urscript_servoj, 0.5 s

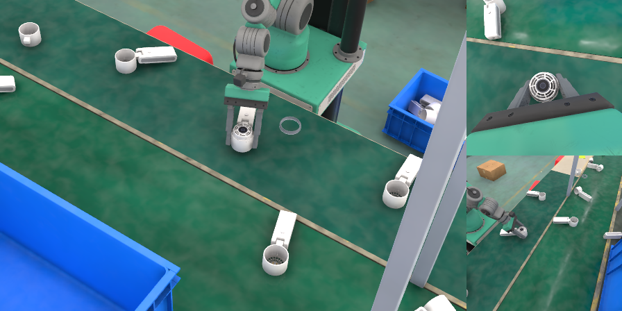R joints -3 -40 38 132 -13 16 -14, 431 94 36, 52 24 -82, 42 -91 0, 58. Torso joints 344. Camera 1594 757 1556, -56 -33 -76, -54 84 3
servoj([-0.0556, -0.7044, 0.6682, 2.3082, -0.2262, 0.2810, -0.2485])
rq_move(121)
set_torso([0.344])

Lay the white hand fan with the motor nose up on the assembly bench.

servoj([-0.0606, -0.6826, 0.6976, 2.3089, -0.2192, 0.2310, -0.2587])
rq_move(61)
